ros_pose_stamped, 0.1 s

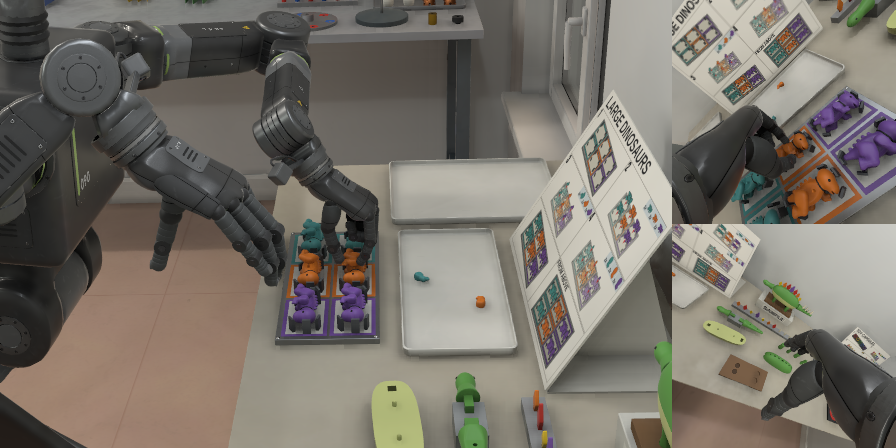R 356 -398 333, 0 0 -100, 100 0 0, 96, tips 15 -12 123, 21 106 124, 4 106 125, -13 107 122, -28 104 102. L 427 114 56, -2 -2 -100, -100 8 2, 9, tips 15 -28 124, 16 -61 125, 6 -44 70, -10 -41 62, -22 -40 56. Base. Camera 599 -1266 827, -12 88 -46, 99 12 -4
right_pose: {position: {x: 0.3562, y: -0.3982, z: 0.3335}, orientation: {x: -0.707, y: -0.707, z: -0.001, w: 0.002}}
right_gripper: {position: 0.0960}
right_thumb: {thumb_x: 0.0150, thumb_y: -0.0120, thumb_z: 0.1231}
right_index: {index_x: 0.0211, index_y: 0.1056, index_z: 0.1242}
right_middle: {middle_x: 0.0040, middle_y: 0.1063, middle_z: 0.1253}
right_ring: {ring_x: -0.0125, ring_y: 0.1067, ring_z: 0.1216}
right_little: {little_x: -0.0281, little_y: 0.1044, little_z: 0.1022}
left_pose: {position: {x: 0.4265, y: 0.1139, z: 0.0565}, orientation: {x: 0.680, y: -0.733, z: 0.000, w: 0.015}}
left_gripper: {position: 0.0093}
left_thumb: {thumb_x: 0.0150, thumb_y: -0.0282, thumb_z: 0.1243}
left_index: {index_x: 0.0157, index_y: -0.0609, index_z: 0.1255}
left_middle: {middle_x: 0.0062, middle_y: -0.0441, middle_z: 0.0700}
left_ring: {ring_x: -0.0100, ring_y: -0.0410, ring_z: 0.0623}
left_little: {little_x: -0.0216, little_y: -0.0401, little_z: 0.0565}
base: {forward: 0.0000, left: 0.0000, turn_left: 0.000}

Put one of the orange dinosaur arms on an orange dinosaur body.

right_pose: {position: {x: 0.3563, y: -0.3983, z: 0.3334}, orientation: {x: -0.707, y: -0.707, z: -0.001, w: 0.002}}
left_pose: {position: {x: 0.4263, y: 0.1137, z: 0.0548}, orientation: {x: 0.680, y: -0.733, z: 0.000, w: 0.015}}
left_gripper: {position: 0.0000}
left_thumb: {thumb_x: 0.0150, thumb_y: -0.0315, thumb_z: 0.1236}
left_index: {index_x: 0.0161, index_y: -0.0574, index_z: 0.1245}
left_middle: {middle_x: 0.0061, middle_y: -0.0440, middle_z: 0.0697}
left_ring: {ring_x: -0.0100, ring_y: -0.0410, ring_z: 0.0621}
left_little: {little_x: -0.0212, little_y: -0.0396, little_z: 0.0569}
